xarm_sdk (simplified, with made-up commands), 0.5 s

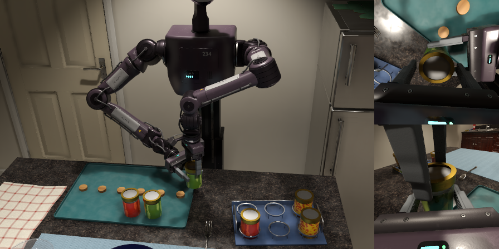R 401 0 103, 63 75 -21, 76 -64 0, 63. L 401 1 148, 0 0 -100, -84 -55 0, 82. Base. Camera 1720 225 1101, -85 -16 -49, -16 99 -4
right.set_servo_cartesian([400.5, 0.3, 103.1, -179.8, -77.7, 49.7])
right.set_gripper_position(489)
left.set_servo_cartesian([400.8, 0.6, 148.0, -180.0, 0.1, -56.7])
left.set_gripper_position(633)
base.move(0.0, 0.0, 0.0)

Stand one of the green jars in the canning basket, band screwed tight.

right.set_servo_cartesian([400.4, 0.2, 103.9, -180.2, -77.9, 50.1])
right.set_gripper_position(390)
left.set_servo_cartesian([401.7, 0.4, 147.4, -180.0, 0.2, -58.7])
left.set_gripper_position(432)
base.move(0.1, 0.0, 0.0)
